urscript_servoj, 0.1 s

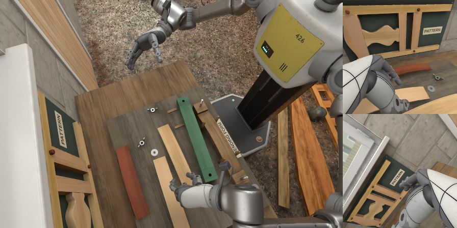R joints 32 43 -4 121 -133 61 -66, 638 -137 333, 43 90 -10, 85 -44 -28, 104, tips 9 -10 133, 25 112 135, 7 113 135, -11 113 131. L joints 38 64 -25 91 -97 56 -148, 667 271 181, 0 -54 -84, -100 0 0, 23, tips 14 -23 134, 16 -78 135, 7 -47 78, -11 -44 71. Torso joints 688. Base. Camera 719 318 835, -16 -40 -90, -92 39 -1
servoj([0.5506, 0.7540, -0.0654, 2.1122, -2.3219, 1.0652, -1.1474]) # right
rq_move(0) # right
set_thumb([0.009, -0.010, 0.133]) # right
set_index([0.025, 0.112, 0.135]) # right
set_middle([0.007, 0.113, 0.135]) # right
set_ring([-0.011, 0.113, 0.131]) # right
servoj([0.6572, 1.1113, -0.4310, 1.5920, -1.6917, 0.9779, -2.5816]) # left
rq_move(200) # left
set_thumb([0.014, -0.023, 0.134]) # left
set_index([0.016, -0.078, 0.135]) # left
set_middle([0.007, -0.047, 0.078]) # left
set_ring([-0.011, -0.044, 0.071]) # left
set_torso([0.688])
set_base([0.000, 0.000, 0.0000])

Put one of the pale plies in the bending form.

servoj([0.6568, 1.1035, -0.4338, 1.5771, -1.6900, 0.9740, -2.5954]) # left
rq_move(191) # left
set_thumb([0.014, -0.020, 0.134]) # left
set_index([0.016, -0.081, 0.135]) # left
set_middle([0.007, -0.047, 0.081]) # left
set_ring([-0.011, -0.044, 0.072]) # left
set_base([0.000, 0.000, 0.0001])
